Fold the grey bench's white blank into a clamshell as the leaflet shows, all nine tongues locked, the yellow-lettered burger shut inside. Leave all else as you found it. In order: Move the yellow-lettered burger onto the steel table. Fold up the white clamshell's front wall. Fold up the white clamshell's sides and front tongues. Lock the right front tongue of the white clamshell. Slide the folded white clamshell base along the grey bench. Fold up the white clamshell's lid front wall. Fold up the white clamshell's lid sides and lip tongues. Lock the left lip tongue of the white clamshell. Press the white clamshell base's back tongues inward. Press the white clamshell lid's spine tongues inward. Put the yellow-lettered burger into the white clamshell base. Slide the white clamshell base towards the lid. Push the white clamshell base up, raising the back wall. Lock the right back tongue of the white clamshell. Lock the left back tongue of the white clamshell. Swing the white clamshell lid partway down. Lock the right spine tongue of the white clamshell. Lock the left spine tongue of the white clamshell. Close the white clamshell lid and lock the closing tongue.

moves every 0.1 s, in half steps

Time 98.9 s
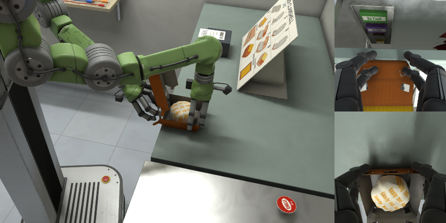C543 R533683446500600500477500403079t518454643i518549646m482575646r482426647e461619419 L498688457575564483522500598052t518534646i518466646m482466646r482534646e398631520

hold
hold
hold
L496500500500496500500
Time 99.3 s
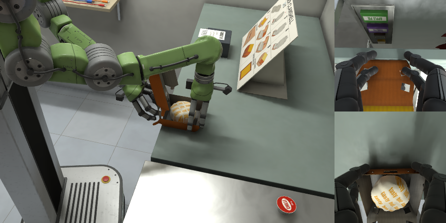C543 R533683446500600500477500403079t518454643i518549646m482575646r482426647e461619419 L499688457575564482523500597052t518534646i518466646m482466646r482534646e398631520

L494500497500490500500
L492500497500482500500
L489500493500476500500
L474500481
